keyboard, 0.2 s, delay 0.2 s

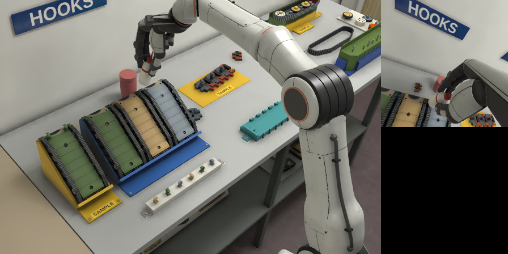R -79 727 1062, -14 99 -8, -50 0 86, 25, tips 21 42 177, 34 89 178, 9 90 178, -14 61 80, -31 60 72. Camera 1773, 4 67 74, 100 -6 0

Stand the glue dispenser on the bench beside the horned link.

> d47 f7 w6 i1 q3 l1 x15
